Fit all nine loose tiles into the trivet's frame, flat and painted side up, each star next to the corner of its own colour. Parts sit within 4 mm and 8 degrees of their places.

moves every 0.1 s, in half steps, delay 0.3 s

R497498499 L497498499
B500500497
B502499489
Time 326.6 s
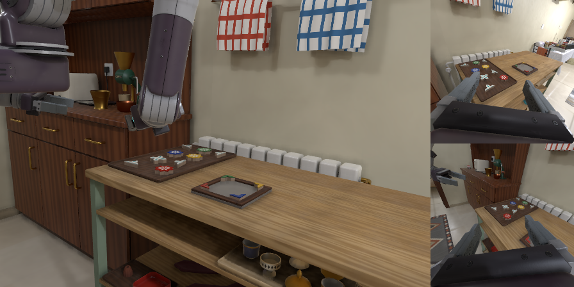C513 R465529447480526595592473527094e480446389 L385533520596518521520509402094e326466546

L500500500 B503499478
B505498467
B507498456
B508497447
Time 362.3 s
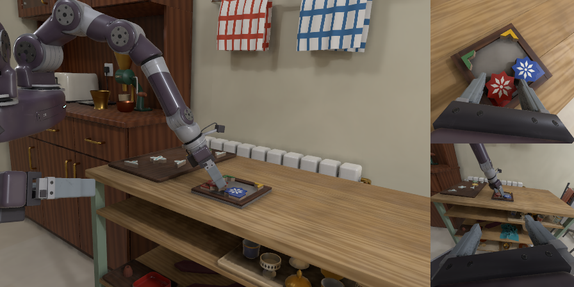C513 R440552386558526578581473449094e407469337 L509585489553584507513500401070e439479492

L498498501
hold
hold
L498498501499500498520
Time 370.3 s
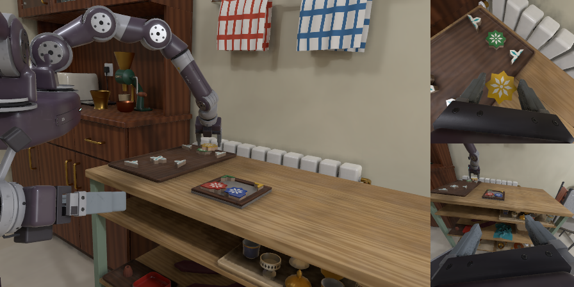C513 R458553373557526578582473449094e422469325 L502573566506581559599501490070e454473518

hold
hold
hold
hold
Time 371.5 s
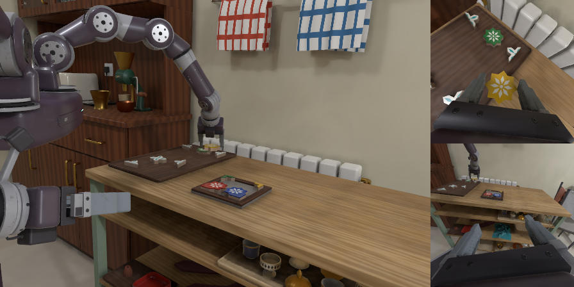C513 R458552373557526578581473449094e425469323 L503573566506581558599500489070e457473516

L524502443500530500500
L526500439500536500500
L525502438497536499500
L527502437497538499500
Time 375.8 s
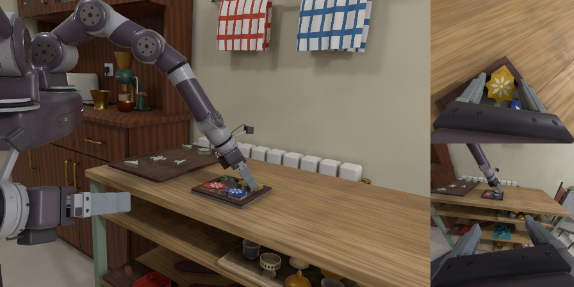C513 R458552373557526578581473449094e425469323 L534585492558581507512500401070e456485488

hold
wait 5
L498500504500500500520
hold
hold
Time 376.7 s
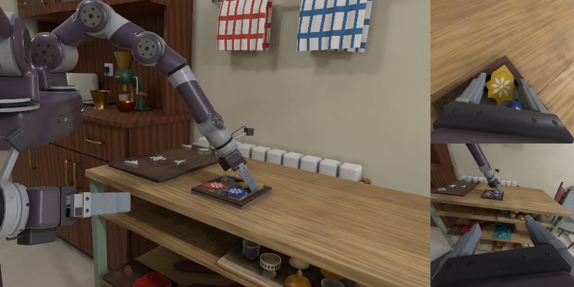C513 R458552373557526578581473449094e425469323 L534586491558581507512500401070e456486488

hold
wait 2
L498482501
L498466504
L490450522
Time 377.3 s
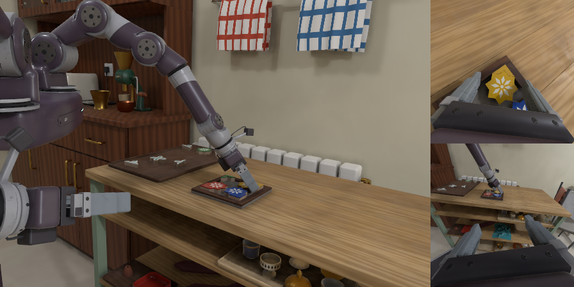C513 R458552373557526578581473449094e425469323 L534587492558581507512500401090e456486489

L483446545
L475462574
L468486594
L466500602
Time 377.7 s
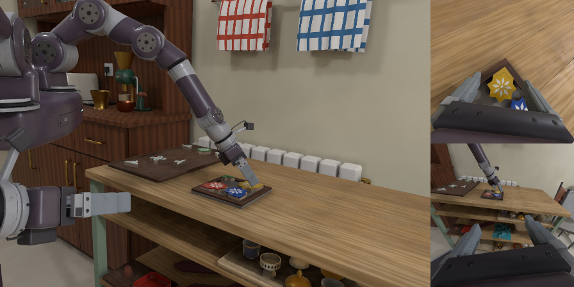C513 R458552373557526578581473449094e425469323 L534581493558581507512500401090e455481490

L466500605
L466500602
L466500602502500499500
L465500603
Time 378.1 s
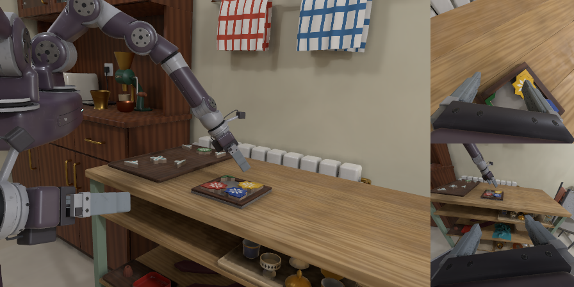C513 R458552373557526578581473449094e425469323 L528576511558581506512500401090e447479499

L465498603
L465500601500500500500
L466500602
Re500498500 L466500602e481520549
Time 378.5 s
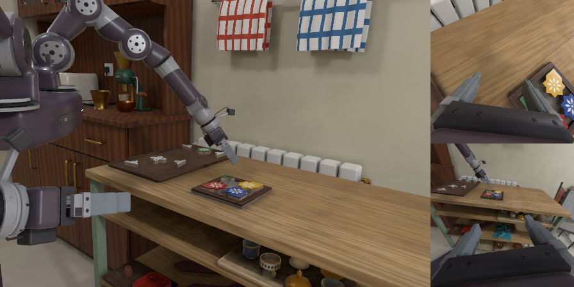C513 R458552373557526578581473449094e425469323 L522576532558581506511500401090e440483510

L466498602501500502500e482518551
L466498602
L465498601502500499500
L465498601e492510559
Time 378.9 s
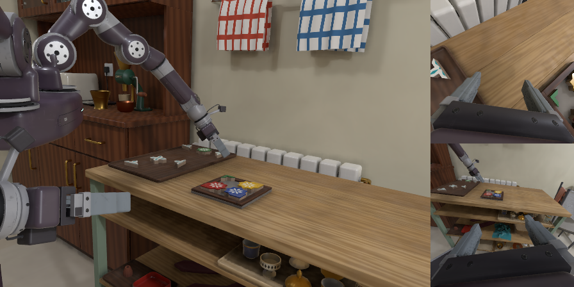C513 R458552373557526578581473449094e425469323 L515576553559581506511499401090e436486520

Re502498499 L465500601e493516561
Re502500499 L465500601500500500500e489524558
Re499500498 L465500601e489528558
Re500498500 L467502600e490528560
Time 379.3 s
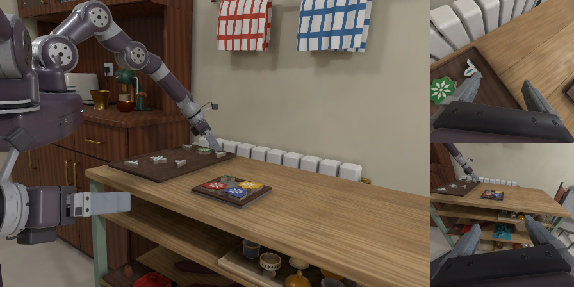C513 R458552373557526578581473449094e425469323 L508576574559581506510500401090e433489532

L469506591
L475514571502500499500
Re500498500 L484518550e495536531
L492518526
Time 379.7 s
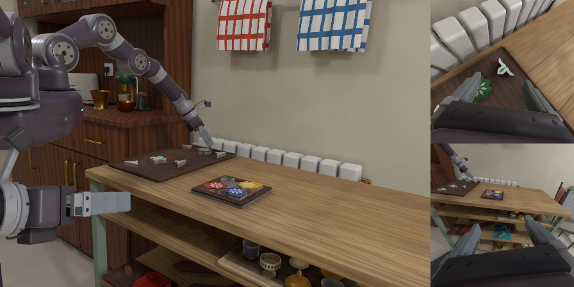C513 R458552373557526578581473449094e425469323 L502577594559581505510499400090e431495545

L498510508
hold
hold
L500498500
